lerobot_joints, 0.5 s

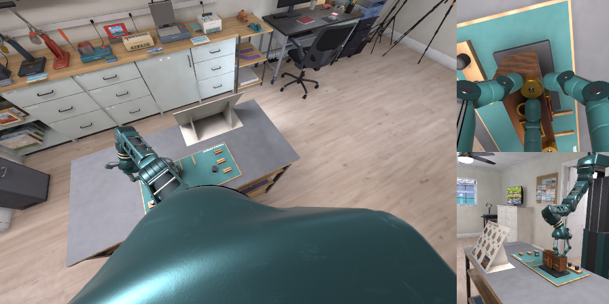R joints -25 48 41 36 -106 68, 512 271 141, 0 0 -100, 79 -61 0, 26, tips 0 -21 153, 18 11 152, -18 11 152. Torso joints 841. Base. Camera 92 -23 858, 46 -18 -87, -35 -94 0
{"j1.pos": -25.1, "j2.pos": 47.9, "j3.pos": 41.1, "j4.pos": 36.5, "j5.pos": -106.0, "j6.pos": 68.0, "grip.pos": 17, "thumb_x.pos": 0.0, "thumb_y.pos": -21.4, "thumb_z.pos": 152.5, "index_x.pos": 18.3, "index_y.pos": 10.6, "index_z.pos": 152.4, "middle_x.pos": -18.2, "middle_y.pos": 10.5, "middle_z.pos": 152.2, "t1.pos": 840.6, "forward.pos": 0.0, "left.pos": 0.0, "turn_left.pos": 0.0}

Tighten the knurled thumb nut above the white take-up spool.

{"j1.pos": -24.4, "j2.pos": 43.1, "j3.pos": 50.0, "j4.pos": 39.5, "j5.pos": -101.3, "j6.pos": 81.4, "grip.pos": 4, "thumb_x.pos": 0.0, "thumb_y.pos": -12.4, "thumb_z.pos": 149.4, "index_x.pos": 7.6, "index_y.pos": 4.3, "index_z.pos": 147.8, "middle_x.pos": -7.9, "middle_y.pos": 4.7, "middle_z.pos": 147.7, "t1.pos": 840.6, "forward.pos": 0.0, "left.pos": 0.0, "turn_left.pos": 0.0}
